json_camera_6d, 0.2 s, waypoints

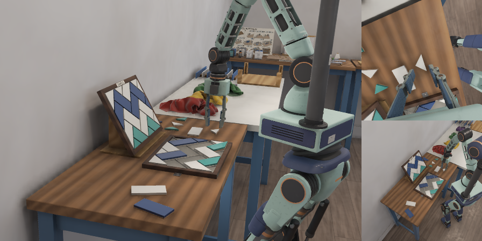R 143 5 1761, -4 96 27, 94 14 -33, 47. Base. Camera 554, 4 -96 -29
{"arm": {"position": [0.143, 0.005, 1.761], "rotation": [0.352, -0.241, 0.905, 0.935, 0.137, -0.327], "gripper": 0.047}, "base": [0.000, 0.000, 0.000]}

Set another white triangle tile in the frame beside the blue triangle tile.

{"arm": {"position": [0.142, 0.006, 1.776], "rotation": [0.305, -0.254, 0.918, 0.951, 0.129, -0.280], "gripper": 0.047}, "base": [0.000, 0.000, 0.000]}
